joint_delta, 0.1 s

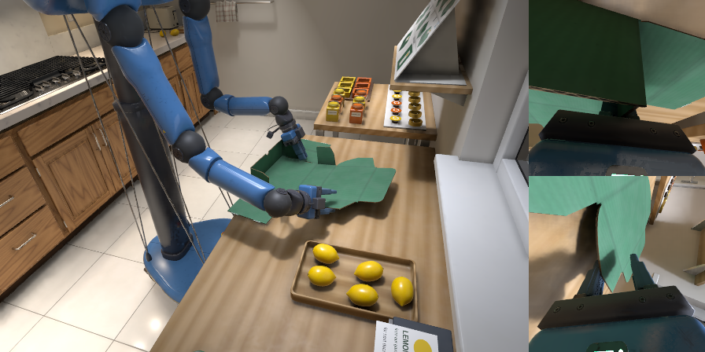R joints 17 22 58 67 -67 -21, 656 -192 61, 55 72 -42, -4 53 85, 47. L joints -12 -4 103 0 -72 3, 504 123 20, 44 -9 -89, 17 99 -2, 6. Torso joints 707. Base. Camera 742 -1033 728, -28 78 -56, 95 29 -6

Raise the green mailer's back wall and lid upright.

R502503490509495480499 L494498494488508507530 B500500500
